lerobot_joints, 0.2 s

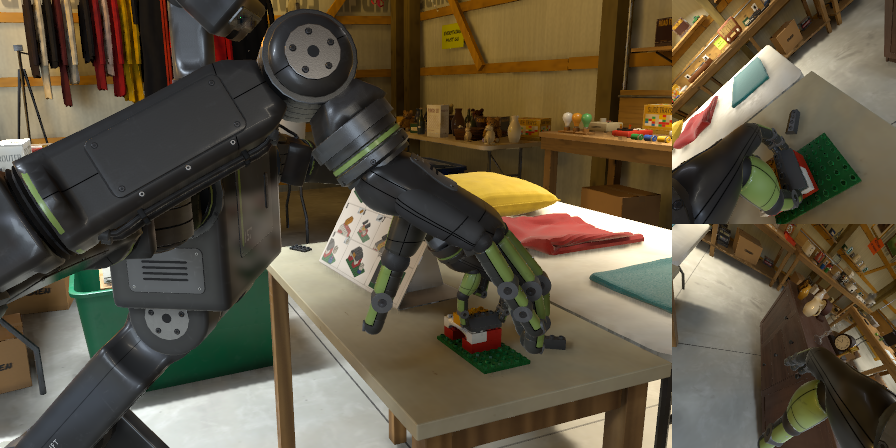R joints 91 93 -61 122 -92 83 -151, 377 -399 310, 0 0 -100, 100 0 0, 96, tips 15 -12 123, 21 106 124, 4 106 125, -13 107 122, -28 104 102. L joints 72 50 -91 123 37 -94 105, 448 216 67, 0 0 -100, -86 -51 0, 57, tips 14 -11 124, 23 -83 126, 6 -83 125, -10 -43 56, -22 -42 51. Torso joints 348. Base. Camera 369 -844 496, -17 96 -23, 99 17 -3
{"right_j1.pos": 91.1, "right_j2.pos": 93.1, "right_j3.pos": -61.0, "right_j4.pos": 121.6, "right_j5.pos": -92.1, "right_j6.pos": 83.3, "right_j7.pos": -150.8, "right_grip.pos": 100, "right_thumb_x.pos": 15.0, "right_thumb_y.pos": -12.0, "right_thumb_z.pos": 123.1, "right_index_x.pos": 21.1, "right_index_y.pos": 105.6, "right_index_z.pos": 124.2, "right_middle_x.pos": 4.0, "right_middle_y.pos": 106.3, "right_middle_z.pos": 125.3, "right_ring_x.pos": -12.5, "right_ring_y.pos": 106.7, "right_ring_z.pos": 121.6, "right_little_x.pos": -28.1, "right_little_y.pos": 104.4, "right_little_z.pos": 102.2, "left_j1.pos": 72.3, "left_j2.pos": 50.1, "left_j3.pos": -91.0, "left_j4.pos": 122.6, "left_j5.pos": 36.5, "left_j6.pos": -93.5, "left_j7.pos": 105.0, "left_grip.pos": 60, "left_thumb_x.pos": 14.4, "left_thumb_y.pos": -10.7, "left_thumb_z.pos": 124.5, "left_index_x.pos": 23.1, "left_index_y.pos": -83.1, "left_index_z.pos": 125.6, "left_middle_x.pos": 5.9, "left_middle_y.pos": -83.1, "left_middle_z.pos": 125.4, "left_ring_x.pos": -9.8, "left_ring_y.pos": -42.8, "left_ring_z.pos": 55.6, "left_little_x.pos": -22.0, "left_little_y.pos": -42.0, "left_little_z.pos": 50.6, "t1.pos": 347.6, "forward.pos": 0.0, "left.pos": 0.0, "turn_left.pos": 0.0}

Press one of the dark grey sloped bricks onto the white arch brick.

{"right_j1.pos": 91.1, "right_j2.pos": 93.0, "right_j3.pos": -61.0, "right_j4.pos": 121.6, "right_j5.pos": -92.1, "right_j6.pos": 83.3, "right_j7.pos": -150.8, "right_grip.pos": 100, "right_thumb_x.pos": 14.9, "right_thumb_y.pos": -12.0, "right_thumb_z.pos": 123.1, "right_index_x.pos": 21.1, "right_index_y.pos": 105.6, "right_index_z.pos": 124.3, "right_middle_x.pos": 3.9, "right_middle_y.pos": 106.3, "right_middle_z.pos": 125.3, "right_ring_x.pos": -12.6, "right_ring_y.pos": 106.7, "right_ring_z.pos": 121.6, "right_little_x.pos": -28.2, "right_little_y.pos": 104.3, "right_little_z.pos": 102.2, "left_j1.pos": 71.9, "left_j2.pos": 49.9, "left_j3.pos": -91.2, "left_j4.pos": 122.2, "left_j5.pos": 36.2, "left_j6.pos": -93.2, "left_j7.pos": 105.1, "left_grip.pos": 45, "left_thumb_x.pos": 16.6, "left_thumb_y.pos": -46.7, "left_thumb_z.pos": 116.5, "left_index_x.pos": 21.8, "left_index_y.pos": -64.7, "left_index_z.pos": 123.3, "left_middle_x.pos": 5.6, "left_middle_y.pos": -64.2, "left_middle_z.pos": 121.2, "left_ring_x.pos": -9.9, "left_ring_y.pos": -42.2, "left_ring_z.pos": 56.0, "left_little_x.pos": -21.7, "left_little_y.pos": -42.0, "left_little_z.pos": 50.5, "t1.pos": 347.5, "forward.pos": -0.1, "left.pos": 0.1, "turn_left.pos": 0.0}
